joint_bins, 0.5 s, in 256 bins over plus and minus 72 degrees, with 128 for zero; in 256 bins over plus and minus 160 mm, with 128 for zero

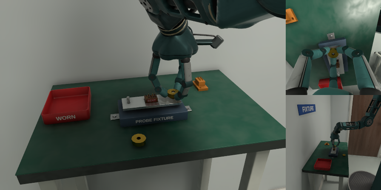R joints -48 11 78 -36 -70 -114, 388 255 57, -1 0 -100, -98 19 1, 22, tips 0 -20 151, 16 9 152, -17 10 152. Torso joints 823. Base. Camera -102 129 326, 81 34 -48, 37 -93 -4

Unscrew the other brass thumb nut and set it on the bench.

134 122 136 150 149 81 43 128 109 138 151 141 145 103 142 145 128 128 128 128
